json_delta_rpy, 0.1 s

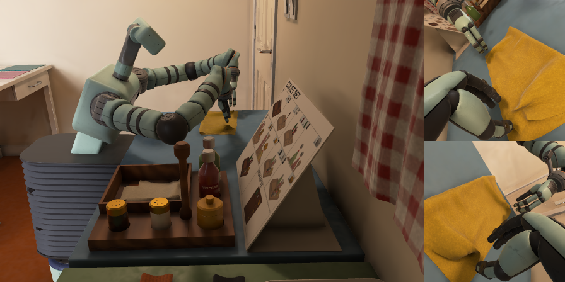R 567 -109 54, 20 1 -98, 4 100 2, 31, tips 12 17 104, 18 61 105, 3 61 105. L 597 102 53, 0 -2 -100, -6 100 -2, 30, tips 13 -18 104, 18 -60 105, 3 -61 106. Base. Camera 503 -1421 482, 0 93 -37, 100 -1 -2

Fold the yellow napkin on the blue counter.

{"right": {"position": {"x": -0.7, "y": -0.4, "z": 4.1}, "rotation": {"roll": -0.3, "pitch": 0.5, "yaw": 0.0}, "grip": 0.39}, "left": {"position": {"x": 0.2, "y": 0.0, "z": 4.5}, "grip": 0.38}}
